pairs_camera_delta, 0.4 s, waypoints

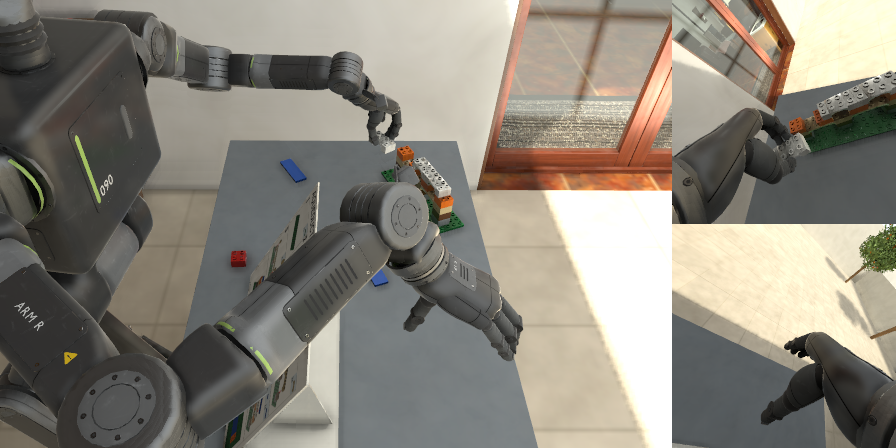R 154 134 723, 0 73 68, 99 10 -11, 96, tips 15 -12 123, 21 106 124, 4 106 125, -13 107 122, -28 104 102. L 111 -208 1373, -1 73 68, -81 39 -43, 26, tips 16 -28 124, 24 -69 125, 7 -69 125, -10 -43 56, -21 -38 54. Base. Camera 1688, 0 -73 -69

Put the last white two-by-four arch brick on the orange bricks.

R: position x=+1 y=+1 z=+0 rotation rx=+0.1 ry=+0.0 rz=-0.1 thumb thumb_x=+0 thumb_y=+0 thumb_z=+0 | L: position x=+71 y=+7 z=+6 rotation rx=-0.3 ry=+10.3 rz=+8.8 grip=-15 thumb thumb_x=+3 thumb_y=-28 thumb_z=-11 index index_x=-2 index_y=+15 index_z=-4 middle middle_x=-1 middle_y=+15 middle_z=-5 ring ring_x=+0 ring_y=+0 ring_z=+0 little little_x=+1 little_y=+0 little_z=+0 | base forward=+0 left=+0 turn_left=+0.0
